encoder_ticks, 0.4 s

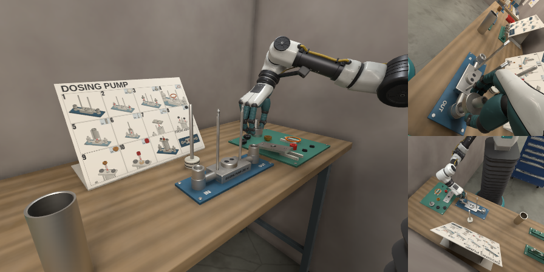R joints 15 39 95 72 -91 -57, 443 -343 943, -1 1 -100, 40 92 0, 36, tips 15 20 124, 24 71 126, 6 72 126, -10 42 56, -22 42 51. Torso joints 443. Base. Camera 305 280 1133, 43 -84 -33, -89 -45 -1
2223,2489,3127,2873,1017,1395,36,15,20,124,24,71,126,6,72,126,-10,42,56,-22,42,51,443,0,0,2048

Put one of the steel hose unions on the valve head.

2216,2467,3097,2850,1033,1362,22,17,44,119,23,59,123,6,61,122,-10,42,56,-22,42,51,443,0,0,2048
